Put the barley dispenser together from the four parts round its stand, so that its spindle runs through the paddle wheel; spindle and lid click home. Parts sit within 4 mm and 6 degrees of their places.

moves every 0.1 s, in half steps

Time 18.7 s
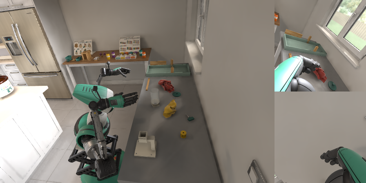C532 R471631449558521579582479446096t515488623i521606624m504606625r487607622l472604602e435688368 L459656577589538474471503404096t515512623i521394624m504394625r487393622l472396602e366704602

hold
Lm500502500
Li498500500m500519499r500511501l500502501
Li496500500m500544485r500542494l502524507
Li495500500m502555462r502563467l506554496
Lm502541456r503551448l507561468
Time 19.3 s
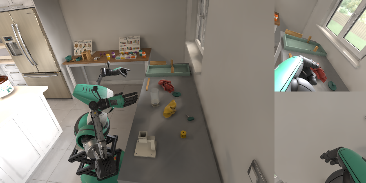C532 R471631449557521579582479446096t515488623i521606624m504606625r487607622l472604602e435688368 L459656577589538474471503404076t515512623i517395624m505448599r488450602l476438605e366704602

Li498500500m502517469r502523457l505538455
Ll501511465
Lm500501494l500500486
Li500501500m500500496r500499495l500499494
L518506498500502500500t500494501i500506501
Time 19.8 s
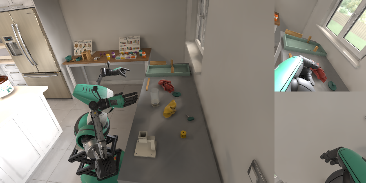C532 R471631449557521579582479446096t515488623i521606624m504606625r487607622l472604602e435688368 L459656577589538474471503404071t515512623i516396624m506456575r490460568l478461561e366704602

L547518495502506502500t500489501i500511501
L577532492502512502500t500488501i500514501
L598538491504516502500t500487500i500514500
L606540485504518502500t500487500i500513500
L609536478504518504500t500487500i500513500
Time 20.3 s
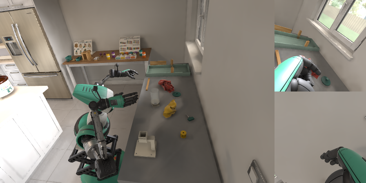C532 R471631449558521579582479446096t515488623i521606624m504606625r487607622l472604602e435688368 L480665574584541465459504409041t515492624i516417625m506456575r490460566l478461560e372700605

L608530468504520504500t500487500i500513500
L607522455504520504500t500489500i500512500
L605510443504520502500t500491500i500512500
L600502434504518502500t500491500i500511500
L595496426504518502500t500491500i500511500
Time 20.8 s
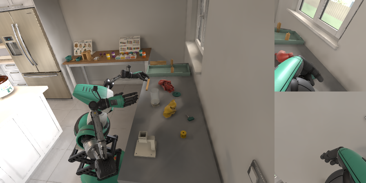C532 R471631449558521579582479446096t515488623i521606624m504606625r487607622l472604602e435688368 L505669561575546452444505417016t515476624i516436625m506456575r490460566l478461560e399697610

L589496419504520504500t500490500i500505500
L584502415504520502500t500495500i500501500e636518471
L578514412504520502500t501490497i502511496m500500498r500500499l501500498e608510466
R498498500 L570526411504518502500t500499500i500502500m500500499r501500500l501500500
L566538413502518502500t500498500i500501500r501500500
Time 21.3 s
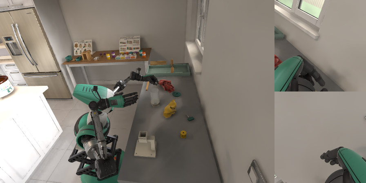C532 R471631449558521579582479446096t515488623i521606624m504606625r487607622l472604602e435688368 L525672538564551442430506428001t516467624i517444624m506456573r490460566l479461559e432701603

L562550414502520504500t500488497i501509497m500500499r500500498l500500499
L557558416504520504500t499500501i499498501m500500501r499500500l499500500
L553562417504520502500t500497499i500502499l500500499
L551568417504520502500t500504502i499493502r500500501l500500501
L549570421504520502500t500502501e540522464
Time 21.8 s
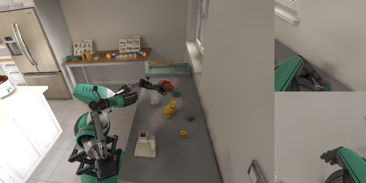C532 R471631449558521579582479446096t515488623i521606624m504606625r487607622l472604602e435688368 L538688516551555433419505442000t515464624i516444625m506456574r490460566l478461559e447707593

L547574421504518504500e538522464
L543574422504518504500e536524462
L541578422504520504500e535528460
L542578424502520502500e533528457
L542580426502520502500
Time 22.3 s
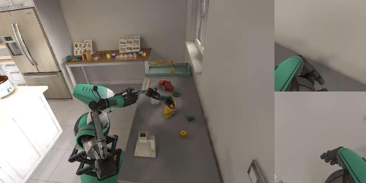C532 R471631449558521579582479446096t515488623i521606624m504606625r487607622l472604602e435688368 L549707496537558427410503457002t515465625i516441625m506456575r490460566l478461560e457713583

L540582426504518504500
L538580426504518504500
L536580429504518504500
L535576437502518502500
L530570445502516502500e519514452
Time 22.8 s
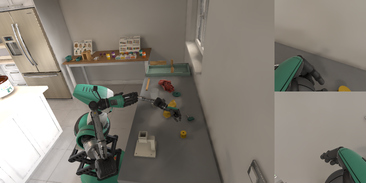C532 R471631449558521579582479446096t515488623i521606624m504606625r487607622l472604602e435688368 L558728478522562424404501473002t515465625i516441625m506456575r490460566l478461560e464720569

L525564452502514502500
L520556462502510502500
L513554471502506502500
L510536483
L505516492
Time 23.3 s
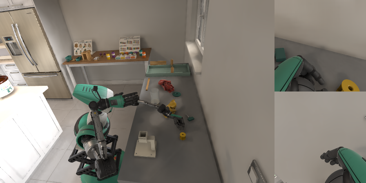C532 R472631449557521579582479446096t515488623i521606624m504606625r487607622l472604602e435688368 L561740470516563424402500479002t515465625i516441625m506456575r490460566l478461560e467723560

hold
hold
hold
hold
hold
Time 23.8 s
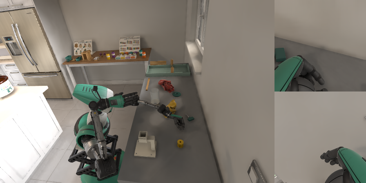C532 R472631449557521579582479446096t515488623i521606624m504606625r487607622l472604602e435688368 L561740470516563424402500479002t515465625i516441625m506456575r490460566l478461560e467723559

L490482483500504500500
L480468462500508500500
L472466445500512500500
L468480440500514500500e508488481
L472496443500516500500
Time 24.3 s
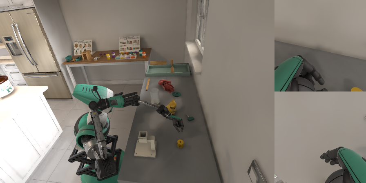C532 R471631449557521579582479446096t515488623i521606624m504606625r487607622l472604602e435688368 L555735459510563423401500487002t515465625i516441625m506456575r490460566l478461560e469721556

L480510445500514500500
L489526457500510500500
L493530469
L498522484
hold
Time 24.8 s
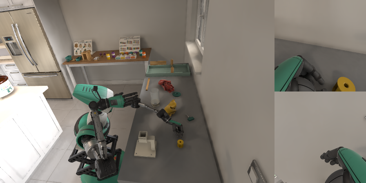C532 R472631449557521579582479446096t515488623i521606624m504606625r487607622l472604602e435688368 L553740451505563423400500493002t515465625i516441625m506456575r490460566l478461560e469723550

L500500500
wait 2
L495504487
L489508475
L486510466500502500500
L490508467
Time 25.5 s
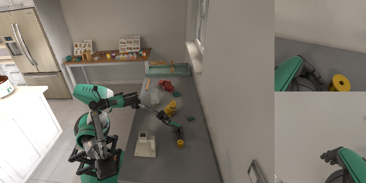C532 R471631449557521579582479446096t515488623i521606624m504606625r487607622l472604602e435688368 L551741447505563422400500494002t515465625i516441625m506456575r490460566l478461560e470724548

L495506471
L497504475
L500502486
hold
hold
